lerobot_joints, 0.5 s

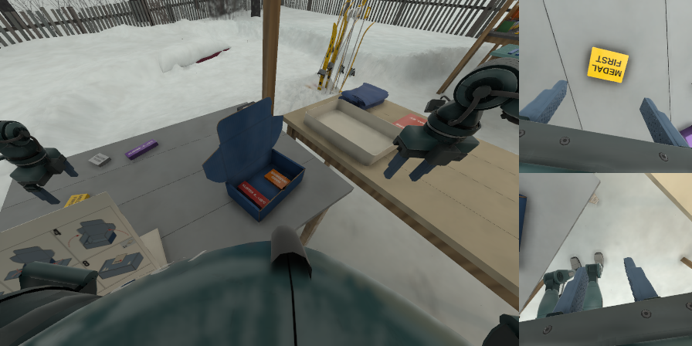R joints 109 64 -105 111 -82 89 -135, 421 -298 244, 1 0 -100, 1 -100 0, 50. L joints 91 82 -113 62 -89 70 -93, 361 688 106, -3 15 -99, 96 28 1, 100. Torso joints 416. Base. Head 7 49. Camera 107 10 561, 65 8 -75, 13 -99 0
{"right_j1.pos": 108.6, "right_j2.pos": 64.1, "right_j3.pos": -105.0, "right_j4.pos": 111.1, "right_j5.pos": -82.2, "right_j6.pos": 88.5, "right_j7.pos": -134.5, "right_grip.pos": 45, "left_j1.pos": 91.4, "left_j2.pos": 82.4, "left_j3.pos": -112.9, "left_j4.pos": 62.4, "left_j5.pos": -88.6, "left_j6.pos": 69.8, "left_j7.pos": -92.6, "left_grip.pos": 91, "t1.pos": 416.4, "forward.pos": 0.0, "left.pos": 0.0, "turn_left.pos": 0.0, "pan.pos": 7.3, "tilt.pos": 48.9}

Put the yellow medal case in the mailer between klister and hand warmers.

{"right_j1.pos": 108.6, "right_j2.pos": 64.2, "right_j3.pos": -105.0, "right_j4.pos": 111.1, "right_j5.pos": -82.2, "right_j6.pos": 88.5, "right_j7.pos": -134.6, "right_grip.pos": 45, "left_j1.pos": 76.1, "left_j2.pos": 73.9, "left_j3.pos": -114.2, "left_j4.pos": 45.2, "left_j5.pos": -73.1, "left_j6.pos": 58.5, "left_j7.pos": -103.6, "left_grip.pos": 91, "t1.pos": 416.4, "forward.pos": 0.0, "left.pos": 0.0, "turn_left.pos": 0.0, "pan.pos": 7.4, "tilt.pos": 48.9}
